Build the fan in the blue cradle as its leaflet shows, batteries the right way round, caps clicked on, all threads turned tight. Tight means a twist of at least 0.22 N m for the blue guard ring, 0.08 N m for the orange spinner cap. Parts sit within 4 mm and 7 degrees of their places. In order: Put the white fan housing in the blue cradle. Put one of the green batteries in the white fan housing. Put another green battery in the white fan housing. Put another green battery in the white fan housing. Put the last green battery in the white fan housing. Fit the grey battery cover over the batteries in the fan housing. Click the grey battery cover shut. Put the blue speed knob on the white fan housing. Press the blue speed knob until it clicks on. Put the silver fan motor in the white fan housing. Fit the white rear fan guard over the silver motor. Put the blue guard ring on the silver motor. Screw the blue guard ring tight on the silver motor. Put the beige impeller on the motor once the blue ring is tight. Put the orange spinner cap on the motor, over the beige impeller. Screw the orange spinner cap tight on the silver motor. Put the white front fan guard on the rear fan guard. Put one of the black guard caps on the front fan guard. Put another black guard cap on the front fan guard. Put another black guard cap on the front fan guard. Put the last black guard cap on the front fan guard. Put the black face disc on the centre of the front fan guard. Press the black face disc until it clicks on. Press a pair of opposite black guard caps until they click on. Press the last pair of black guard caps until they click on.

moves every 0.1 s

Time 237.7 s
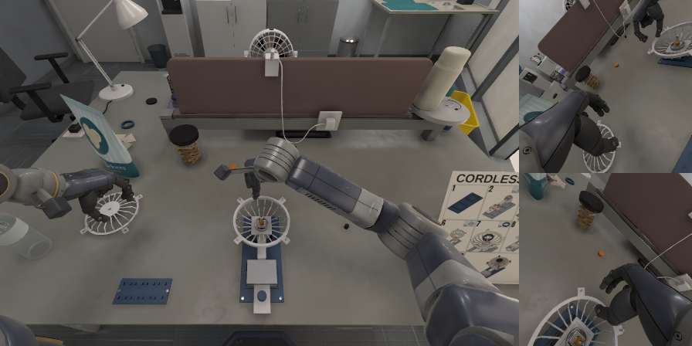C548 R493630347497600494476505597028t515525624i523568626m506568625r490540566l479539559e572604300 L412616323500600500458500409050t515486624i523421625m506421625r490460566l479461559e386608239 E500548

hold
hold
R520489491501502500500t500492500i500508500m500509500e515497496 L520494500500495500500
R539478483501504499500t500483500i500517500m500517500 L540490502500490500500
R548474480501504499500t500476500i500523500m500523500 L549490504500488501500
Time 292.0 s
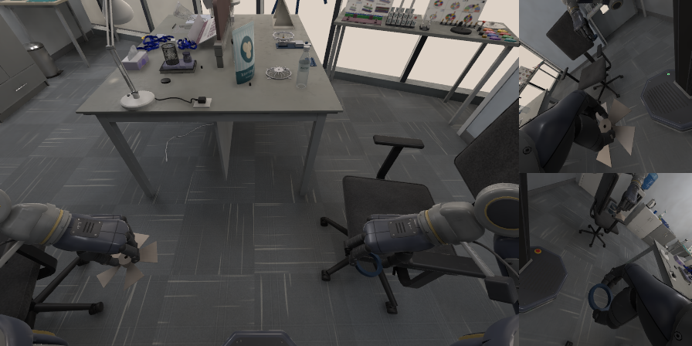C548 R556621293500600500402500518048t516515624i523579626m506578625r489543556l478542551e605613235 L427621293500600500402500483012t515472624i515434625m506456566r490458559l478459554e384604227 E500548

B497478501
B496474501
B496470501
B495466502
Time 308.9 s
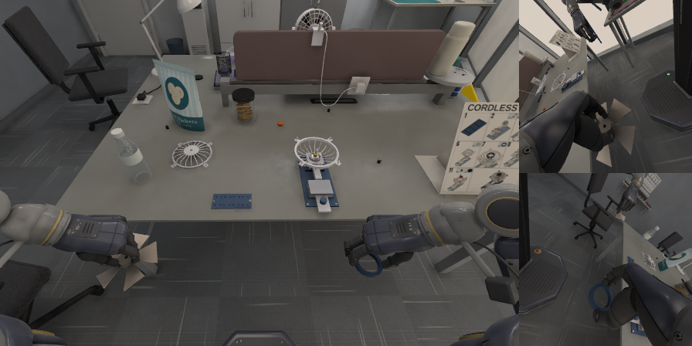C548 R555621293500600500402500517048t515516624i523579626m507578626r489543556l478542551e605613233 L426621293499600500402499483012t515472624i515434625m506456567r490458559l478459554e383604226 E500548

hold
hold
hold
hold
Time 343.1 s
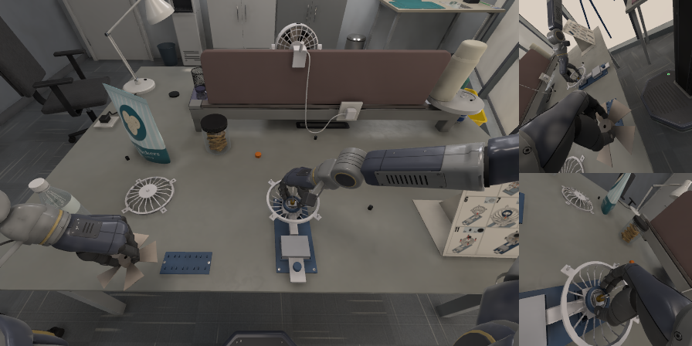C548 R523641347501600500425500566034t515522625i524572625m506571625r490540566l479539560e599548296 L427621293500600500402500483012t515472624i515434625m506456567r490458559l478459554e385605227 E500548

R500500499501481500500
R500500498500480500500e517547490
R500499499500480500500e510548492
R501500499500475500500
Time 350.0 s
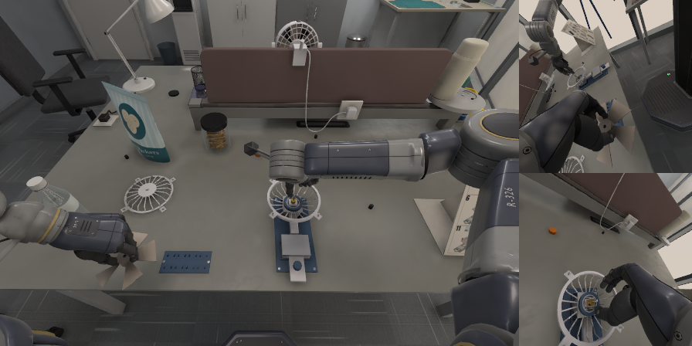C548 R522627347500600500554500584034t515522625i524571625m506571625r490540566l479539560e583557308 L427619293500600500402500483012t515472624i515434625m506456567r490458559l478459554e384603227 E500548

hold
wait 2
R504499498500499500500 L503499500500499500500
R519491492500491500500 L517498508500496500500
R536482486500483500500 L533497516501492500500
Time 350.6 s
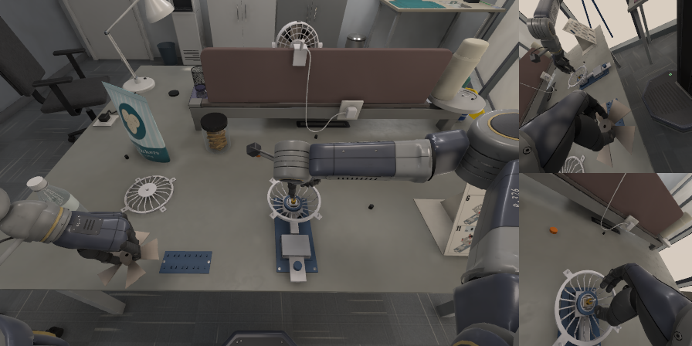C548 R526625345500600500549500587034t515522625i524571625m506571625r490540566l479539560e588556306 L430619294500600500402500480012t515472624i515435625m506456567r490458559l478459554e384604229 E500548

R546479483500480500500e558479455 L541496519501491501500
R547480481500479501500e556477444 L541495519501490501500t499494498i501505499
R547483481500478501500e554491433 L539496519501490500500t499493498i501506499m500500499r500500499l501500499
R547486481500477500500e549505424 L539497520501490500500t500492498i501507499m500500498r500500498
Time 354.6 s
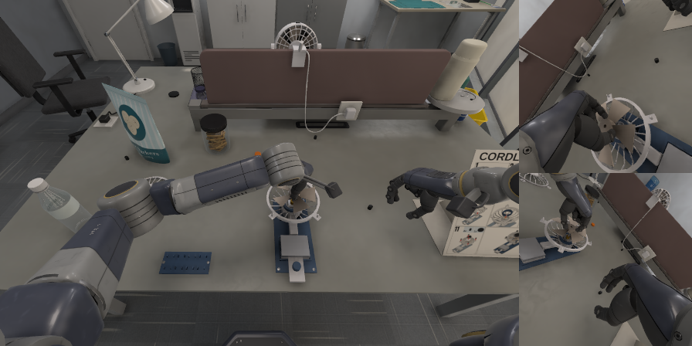C548 R583615323500600500457500590034t515522625i524571625m506571625r490540566l479539560e624558228 L524630345496600503449500414012t516472624i515434625m507456566r490458559l479459554e436595308 E500548

L499501500501500500500t499496499
L499504501502500501500
L499505500
L500503499
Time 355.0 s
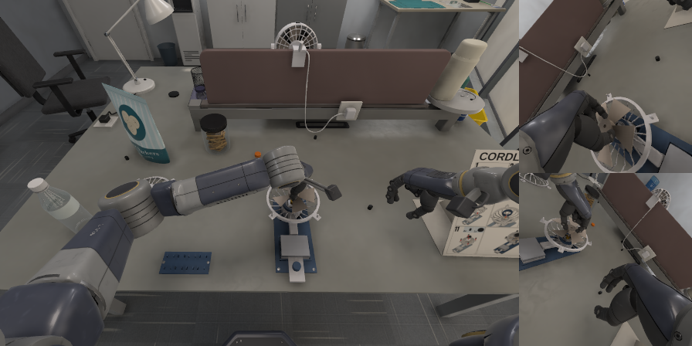C548 R583615323500600500457500590034t515522625i524571625m506571625r490540566l479539560e624558228 L524631345495600504449501414012t515472624i515434625m507456566r490458559l479459554e436595308 E500548

L500503499
L499504499
L499505499t500495499i501505499
L498506500t500493499i501506499r500500499
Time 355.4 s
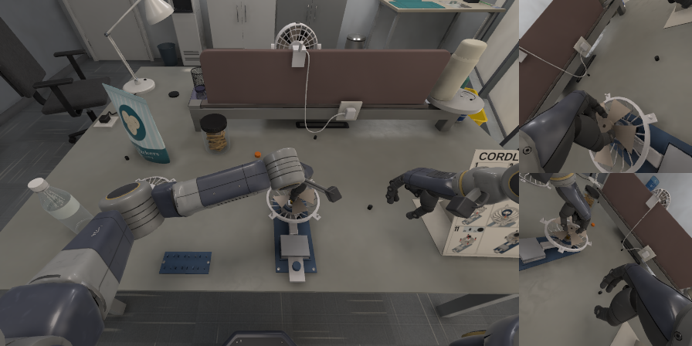C548 R583615324500600500457500590034t515522625i524571625m506571625r490540566l479539560e624558229 L524632345496600504449502414012t515472624i515434625m507456566r490458559l479459554e436596308 E500548

L498506500i501507499m500500499l500500499
L498505500t500491498i501508498m500500498r500499498l500499498
Lt500490497i501509498r500499498
Lt500489497m500499498r500499498
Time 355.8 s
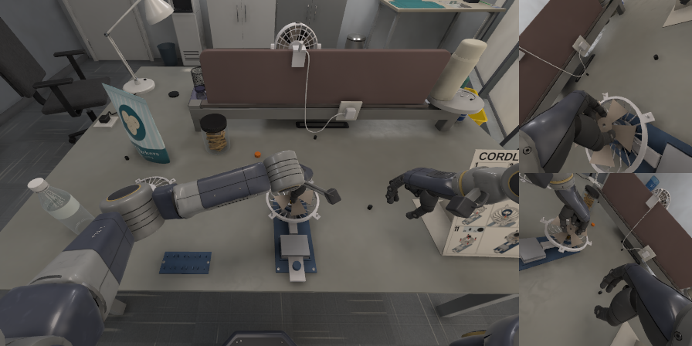C548 R583615324500600500457500590034t515522625i524571625m506571625r490540566l479539560e624558229 L524634345496600504449501414011t515472624i516436625m507456565r490458558l478458552e436597307 E500548

Ll500500499
hold
Lm500500499
L498498501
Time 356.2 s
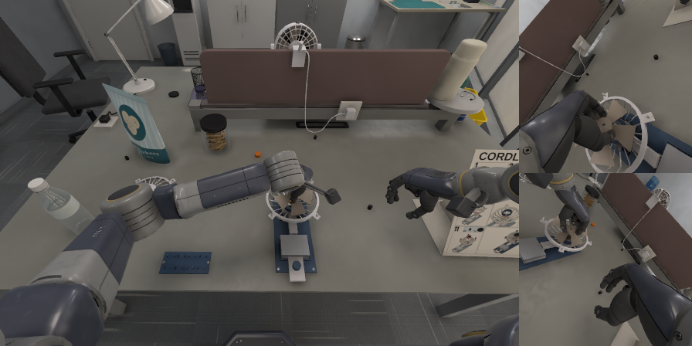C548 R583615324500600500457500590034t515522625i524571625m506571625r490540566l479539560e624558229 L524634345496600504449501414012t515472624i515435625m507455563r490457556l478458551e436597307 E500548

L498494501
L498491500
L499490499
L499492498
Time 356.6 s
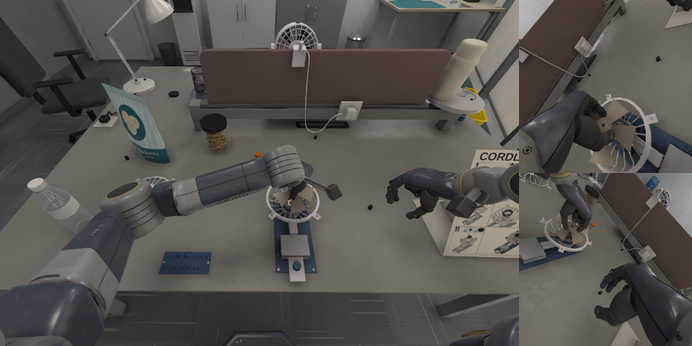C548 R583615323500600500457500590034t515522625i524571625m506571625r490540566l479539560e624558228 L524631346496600504449501414012t515471624i515435625m507455563r490457556l478458551e436595308 E500548

hold
hold
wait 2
L498500500495500496500
L497500501490500492500
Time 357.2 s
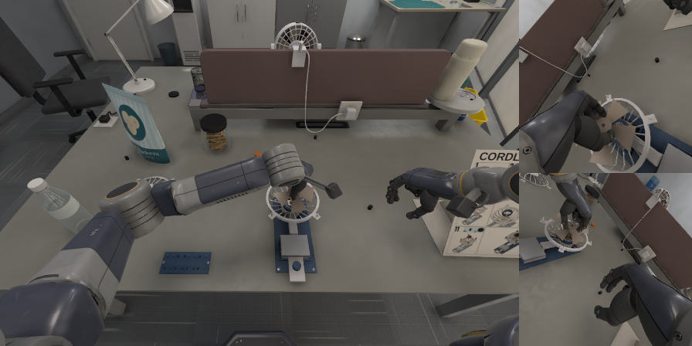C548 R583615323500600500457500590034t515522625i524571625m506571625r490540566l479539560e624558228 L524630345498600501449500414012t515471624i515435625m507455563r490457556l478458551e435596308 E500548

L497500502488499490500e490506496
L498500501489500490500
L497500501489500490500
L497500501488500490500
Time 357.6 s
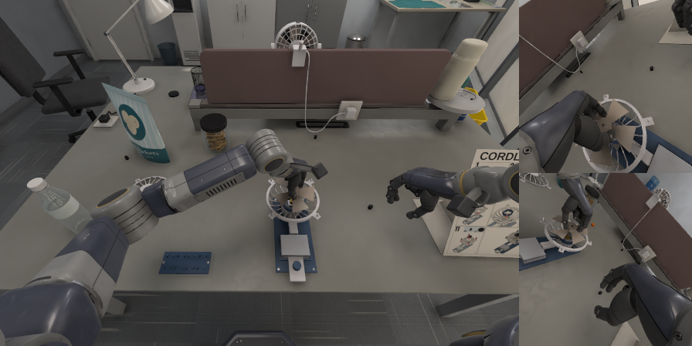C548 R583615323500600500457500590034t515522625i524571625m506571625r490540566l479539560e624558228 L524630345512598484449492415012t515471624i515435625m507455563r490457556l478458551e432598305 E500548

L497501501489500491500
L498501500492500493500
L499500500495500495500
L499500500497500497500
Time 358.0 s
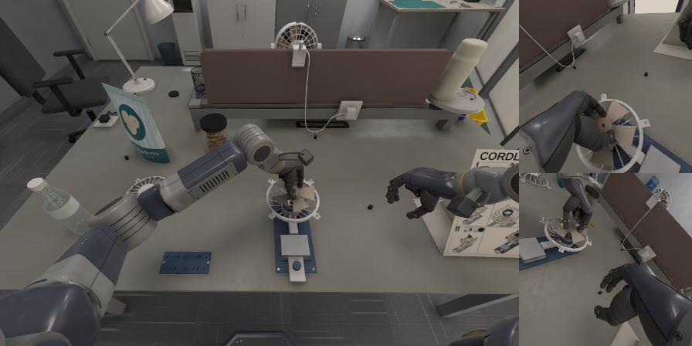C548 R583615323500600500457500590034t515522625i524571625m506571625r490540566l479539560e624558228 L524631346522593472448487416012t515471624i515435625m507455563r490457556l478458551e431601304 E500548

hold
Lt502490497
hold
hold
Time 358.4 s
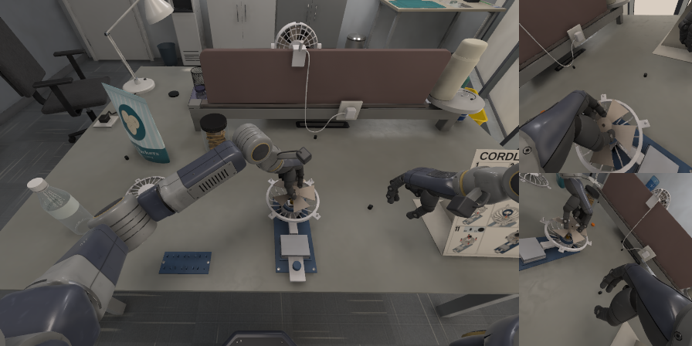C548 R583615323500600500457500590034t515522625i524571625m506571625r490540566l479539560e624558228 L524631346524592470447486416011t515471624i515435625m507455563r490457556l478458551e430602303 E500548

hold
L498501499497500499500
L498502499496500499500t501493499i501506499
L499503499497500499500t500497499i500503499m500500501l500500501
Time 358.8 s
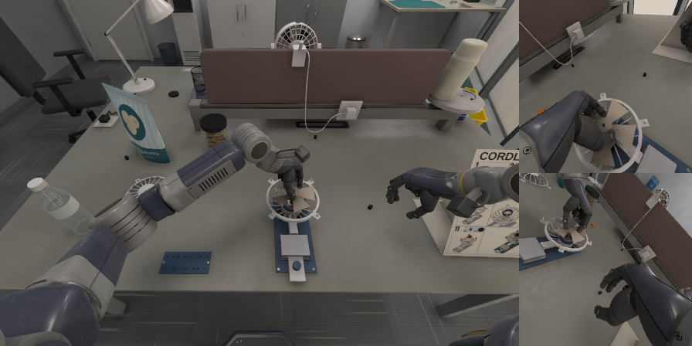C548 R583615323500600500457500590034t515522625i524571625m506571625r490540566l479539560e624558228 L523631346524591467447484417012t516471624i515435625m507455563r490457556l478458551e431602303 E500548

L499503499m500501502r500500501
L499503499m500501503r500501502l501501502
L499503499
L499503499
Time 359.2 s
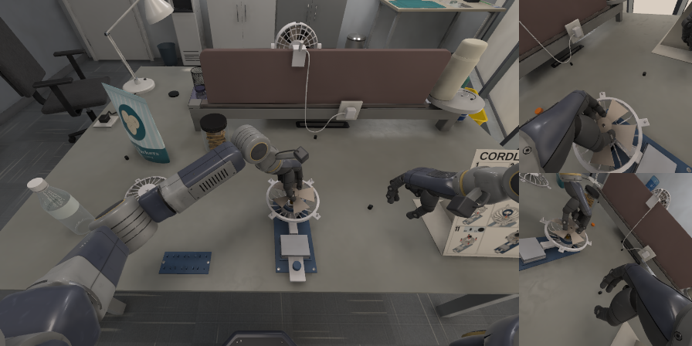C548 R583615323500600500457500590034t515522625i524571625m506571625r490540566l479539560e624558228 L524633346525591466447483417012t515472624i515434625m507456565r490458558l479459553e431603303 E500548

L499504499
L499503499
L499502499
hold
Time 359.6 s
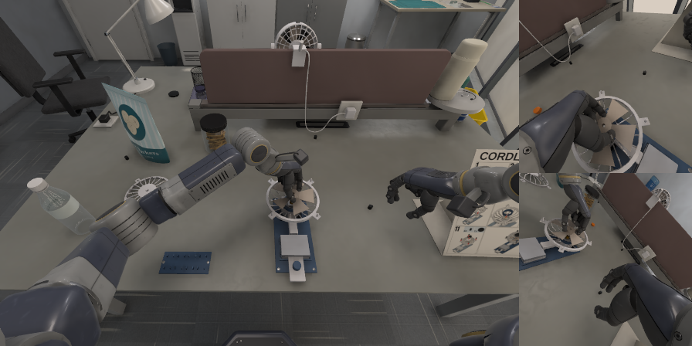C548 R583615323500600500457500590034t515522625i524571625m506571625r490540566l479539560e624558228 L524634345525591466447483417012t515472624i515434625m507456566r490458558l479459553e431603302 E500548

hold
L499503499
L499505499
L499507499t500495499i501504499m500500501r500500501l500500501
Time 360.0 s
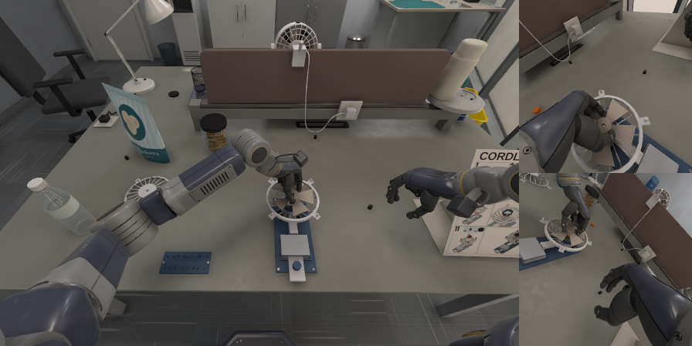C548 R583615323500600500457500590034t515522625i524571625m506571625r490540566l479539560e624558228 L524635345525591466447483417012t516472624i515434625m507456566r490458558l479459553e431604302 E500548

L499506500i501505499
L499505499
L499503499t499495499r500500499l500500499e499498500
L499502499m500499499
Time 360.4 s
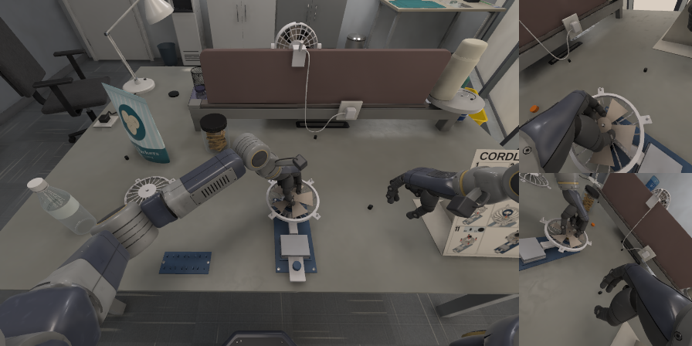C548 R583615323500600500457500590034t515522625i524571625m506571625r490540566l479539560e624558228 L524638345525591466447483417012t515472624i515434625m507456566r490458559l478459554e431605301 E500548

Li501506499
Lt501494499
Lm500500499r499499499l500499499
hold
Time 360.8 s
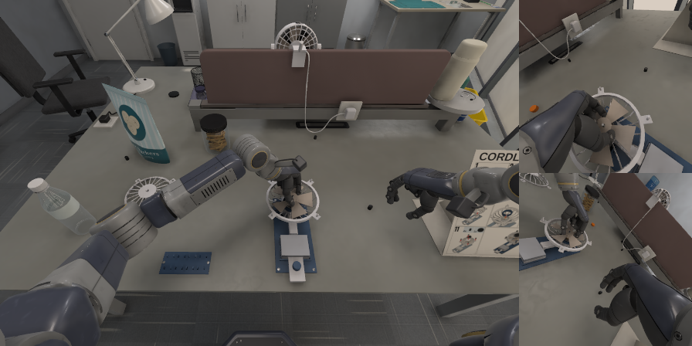C548 R583616323500600500457500590034t515522625i524571625m506571625r490540566l479539560e624558228 L523639346525591466447483417012t515472624i516435625m507455565r490458558l478459553e431605301 E500548

Li500507498
Lt500495499i500505499
Lt500498500i500502500
Lt500501500i501499500
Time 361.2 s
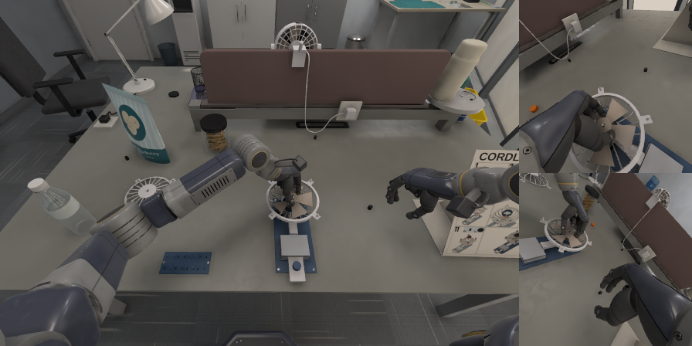C548 R583616323500600500457500590034t515522625i524571625m506571625r490540566l479539560e624558228 L524639346525591466447483417012t515472624i515434625m507456565r490457558l478459552e431605301 E500548

Lt500502500i501498500
Lt500504500i500497500
Lt500504500i500496500
Li500496500m500500503r500500502l500500502
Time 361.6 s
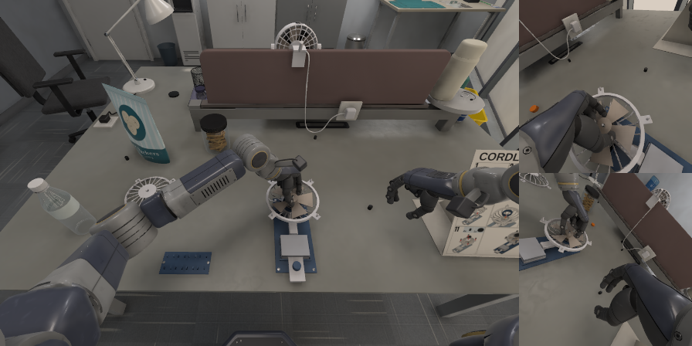C548 R583616323500600500457500590034t515522625i524571625m506571625r490540566l479539560e624558228 L524639346525591466447483417017t515475624i516431626m507456565r490457558l478459552e431605301 E500548

Lt500503500i500497500m500501506r500500503l500500503
Lm500500506r500502506l501502505
Lm500500504r501502503l501502503
L499499499m500500502r500501503l501502503
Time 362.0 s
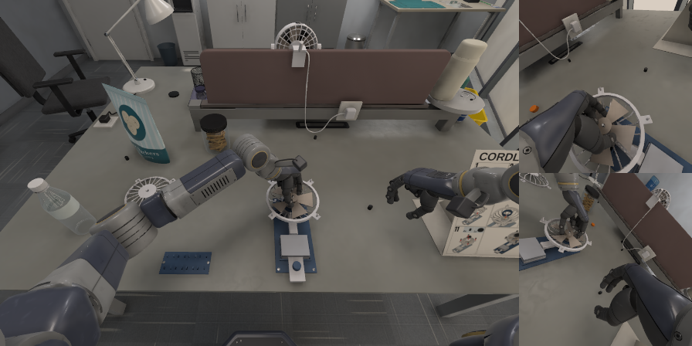C548 R583616323500600500457500590034t515522625i524571625m506571625r490540566l479539560e624558228 L524639346525591466447483417021t515478624i516428625m507456571r490459563l478460557e431605301 E500548

L499493499
L499486499
L499478499m499500502r500500501l500500501
L499474499r500500502l500500501
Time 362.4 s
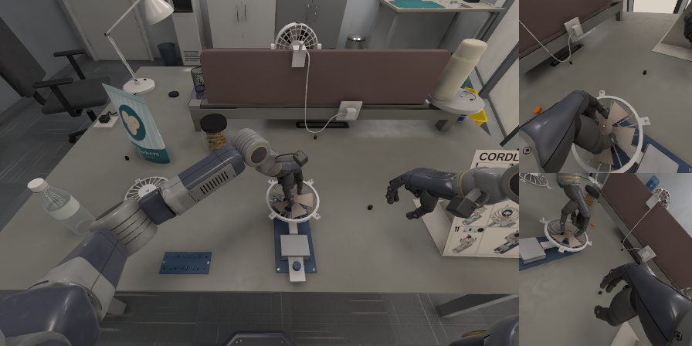C548 R583616323500600500457500590034t515522625i524571625m506571625r490540566l479539560e624558228 L523633346525591466447483417021t515478624i516428626m507456572r490459564l479461558e431603303 E500548

L500482499i499499500
Lm500500501
L499499499r500501501l501500501
hold
hold
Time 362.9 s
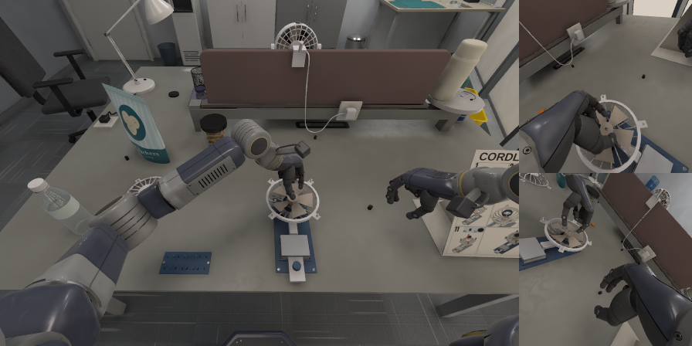C548 R583616323500600500457500590034t515522625i524571625m506571625r490540566l479539560e624558228 L524629346525591466447483417021t515478624i515427626m506457574r490460566l479461560e431601304 E500548

Lt500504501i501495501m500500505
Lt500514502i501484501m499496521
Lt500526501i503478501m498475543
Lt500529498i505474498m498451545
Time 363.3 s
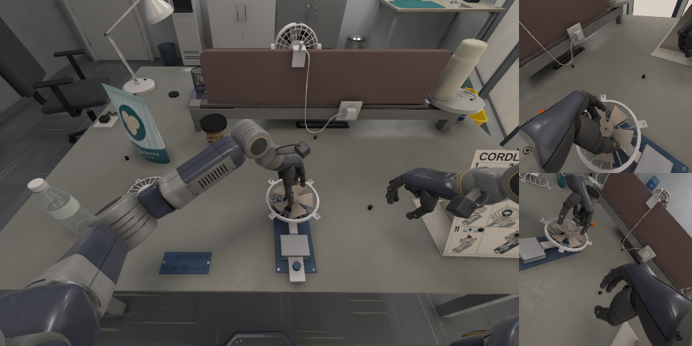C548 R583616323500600500457500590034t515522625i524571625m506571625r490540566l479539560e624558228 L524629346525591466447483417043t515491626i516412627m505453596r490460566l479461560e431601304 E500548

Lt500521497i505484498m499442529
Li506490497m502464509
Li504496499m502480500
hold
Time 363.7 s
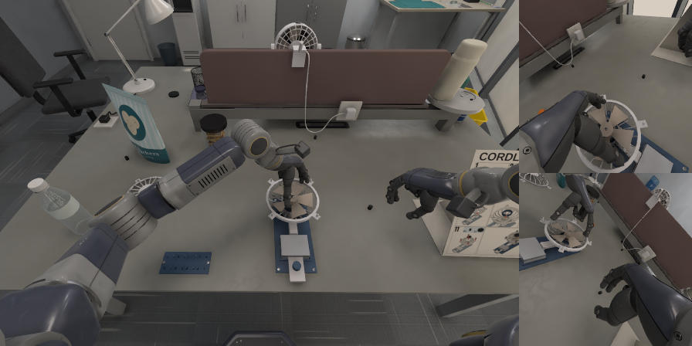C548 R583616323500600500457500590034t515522625i524571625m506571625r490540566l479539560e624558228 L524629346525591466447483417096t515512623i524394624m506397625r490460566l479461560e431601304 E500548

hold
R495500485500487500500 L486489508501496502500t500489501i500511501m500509500
R491501471500474500500e498519485 L472480517502492504500t500484501i500512501m500512500
R490502466500470500500e497518484 L462480522503490506500t500485501i500513500m500512500
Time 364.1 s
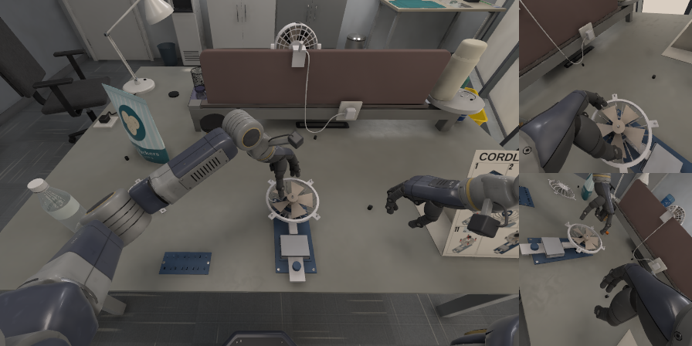C548 R581616316500600500437500578034t515522625i524571625m506571625r490540566l479539560e623562224 L516624351524592470455483413081t515500624i524405625m506404625r490460566l479461560e428599304 E500548

R490503466500469500500 L458485525503489507500t500488500i500511500m501512500e482484504
R490506467500469500500 L456487528503488507500t500487500i500513500m501512500e483484503
R490509467499469500500 L456487528503488507500t500494500i500513500m500512500e485485502
R490512466499469500500 L456488527503488507500t500495500i500505500m500510500e486486501
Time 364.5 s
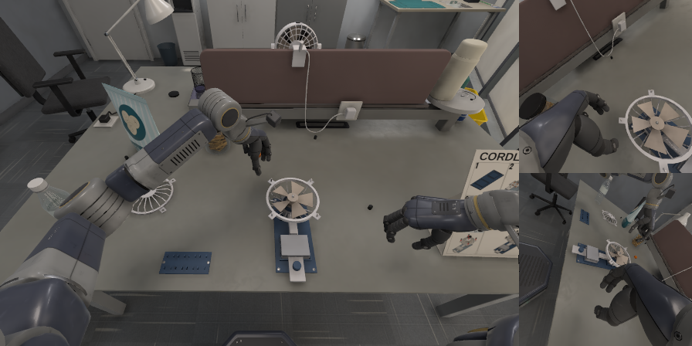C548 R577618303500600500411500546034t515522625i524571625m506571625r490540566l479539560e622569220 L499619362519595477471483406056t515488624i524418625m507416625r490460566l479461560e421592306 E500548

R490514466499470500500 L456490527503488507500t500497500i500505500m500505500e488487501
R491512470500474500500 L456493527504488506500i500502500m500503500e489489500
R493510476500478500500 L456496527505488506500t500497500e489491499
R495507483499485500500 L456499528505489507500t500497500i500502500m500503500r500500499l500500499
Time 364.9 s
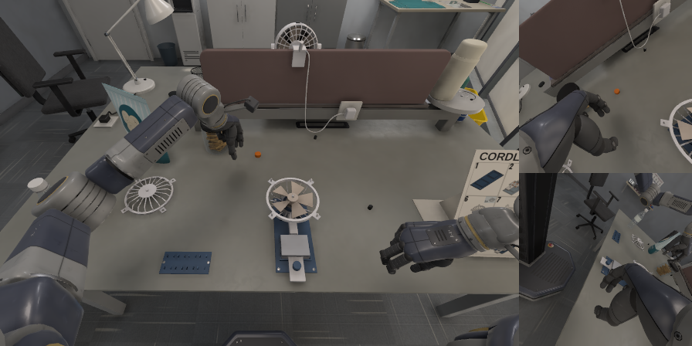C548 R574624290500600501400500506034t515522625i524571625m506571625r490540566l479539560e621572219 L478616376512598486492487401048t515485624i524422625m506422625r490460566l479461560e415587305 E500548

R496504489499491500500 L456501528505489507500t500498500i500501500m500501500r500499500l500499500
R498502495500495500500 L455501528506488506500t500496500i500502500m500502500r500500499l500500499
R499500498 L457502526506488506500t501500500i500499500m500499500r500500501l500500501
L462502523505490506500t500501500i500499500e496494500
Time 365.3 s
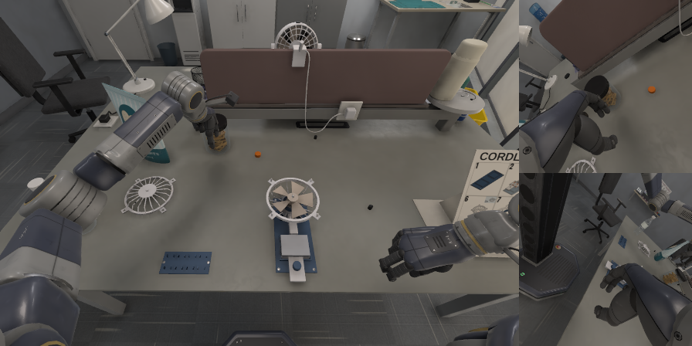C548 R573625288500600501400500499034t515522625i524571625m506571625r490540566l479539560e621573219 L460617387505600494508494401044t515482624i524424625m506424625r490460566l479461559e412585304 E500548

L470501519505492505500i500499500e496493500
L478500513504494503500t500501500
L486500507502497502500r500500499
L493499503501498501500
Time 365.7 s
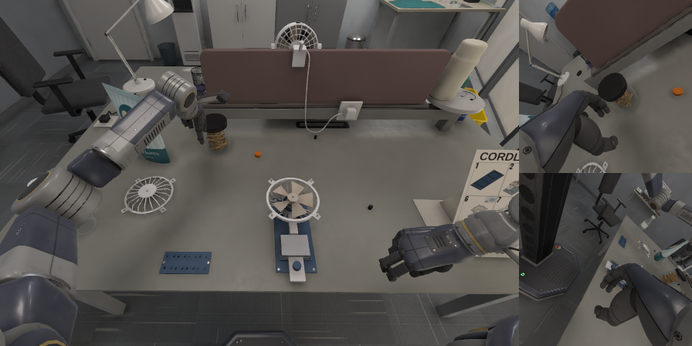C548 R573625288500600500400500499034t515522625i524571625m506571625r490540566l479539560e621573219 L450617394500600499518499402046t515484624i524423625m506423625r490460566l479461560e411583304 E500548

hold
hold
hold
hold
B500499500
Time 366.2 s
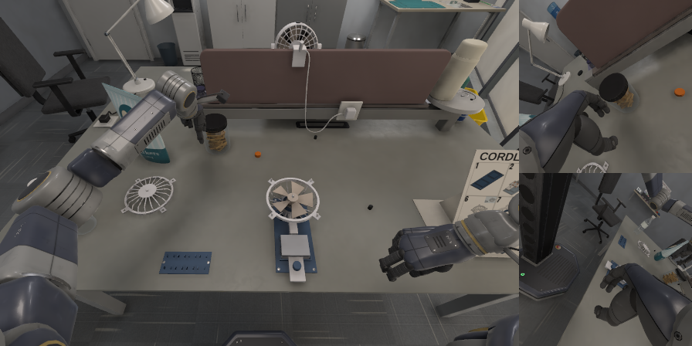C548 R573625288500600500400500499034t515522625i524571625m506571625r490540566l479539560e621573219 L450617394500600500518500402046t515484624i524423625m506423625r490460566l479461560e411583304 E500548

B503493500
B507481499
L502500500 B512467498
B516456498
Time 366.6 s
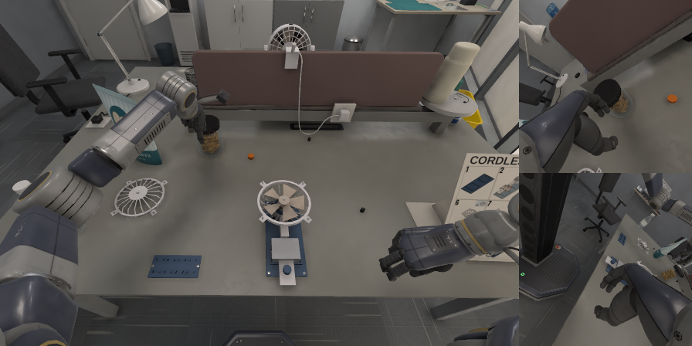C548 R574625289501600501400501499034t515522625i524571625m506571625r490540566l479539560e621573219 L451617395501600500518500402046t515484624i524423625m506423625r490460566l479461560e411583304 E500548

B520448498
B521445498
B520446498
B518451498
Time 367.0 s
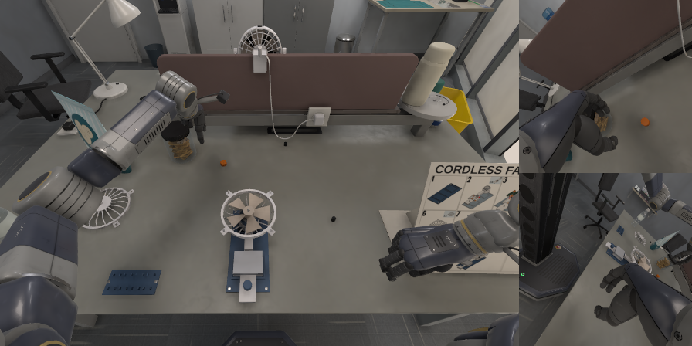C548 R573625288500600500400500499034t515522625i524571625m506571625r490540566l479539560e618573218 L450617394500600500518500402046t515484624i524423625m506423625r490460566l479461560e408583303 E500548

B515459498
B511470498
B507483499
hold
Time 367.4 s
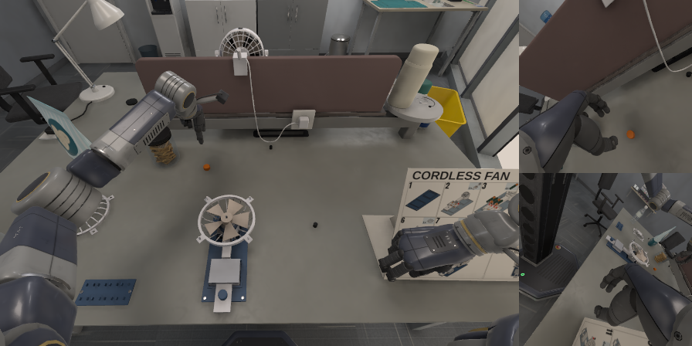C548 R572625288499600500400499499034t515522625i524571625m506571625r490540566l479539560e619573218 L449617394500600500518500402046t515484624i524423625m506423625r490460566l479461560e409583304 E500548

hold
hold
hold
hold
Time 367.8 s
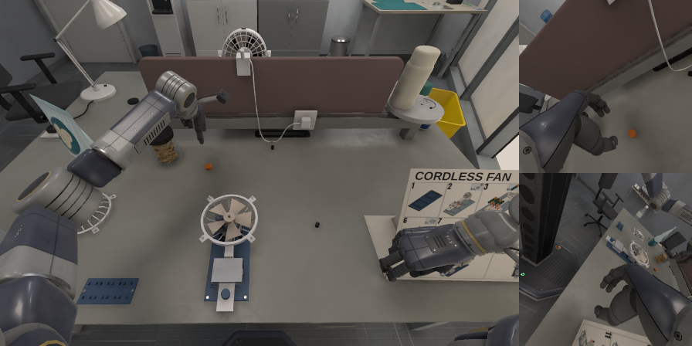C548 R573625288500600500400500499034t515522625i524571625m506571625r490540566l479539560e621573219 L450617394500600500518500402046t515484624i524423625m506423625r490460566l479461560e411583305 E500548

hold
hold
hold
L498518499
